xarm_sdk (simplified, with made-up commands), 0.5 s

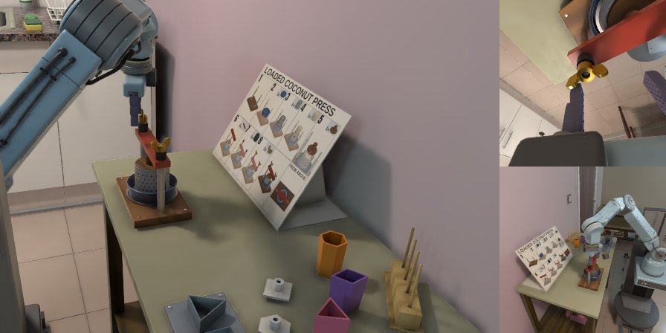R 410 -389 199, 0 0 -100, -96 28 0, 66. Camera -684 -166 612, 81 -39 -44, -39 -92 8
arm.set_servo_cartesian([409.6, -388.8, 198.7, 180.0, 0.1, -106.4])
arm.set_gripper_position(773)

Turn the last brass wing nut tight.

arm.set_servo_cartesian([382.7, -417.0, 197.5, 180.0, 0.0, -99.3])
